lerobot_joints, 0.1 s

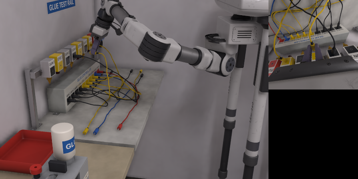R joints -40 106 69 99 -93 -94 -51, 776 -120 223, 36 -7 -93, 19 98 0, 12. Torso joints 574. Base. Camera 588 1285 573, 1 -93 -36, -100 0 -1
{"j1.pos": -39.6, "j2.pos": 106.1, "j3.pos": 69.5, "j4.pos": 99.4, "j5.pos": -92.5, "j6.pos": -93.7, "j7.pos": -51.3, "grip.pos": 11, "t1.pos": 573.7, "forward.pos": 0.0, "left.pos": 0.0, "turn_left.pos": 0.0}

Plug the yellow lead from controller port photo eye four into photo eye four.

{"j1.pos": -39.1, "j2.pos": 106.0, "j3.pos": 69.7, "j4.pos": 98.3, "j5.pos": -92.0, "j6.pos": -93.4, "j7.pos": -50.5, "grip.pos": 0, "t1.pos": 573.5, "forward.pos": 0.1, "left.pos": 0.0, "turn_left.pos": 0.0}
